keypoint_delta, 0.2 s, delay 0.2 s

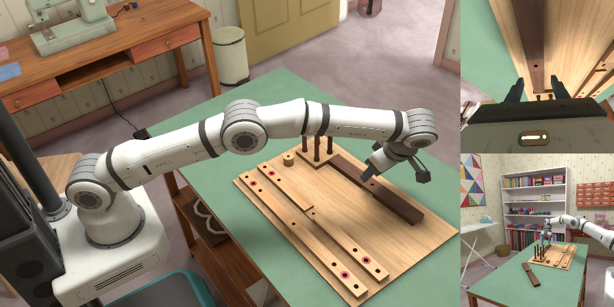R 270 796 782, -24 90 37, -84 -1 -54, 56. Base. Camera 873, -9 65 75, 99 14 0

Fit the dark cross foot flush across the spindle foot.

R500503500500500500501501499 B500500500
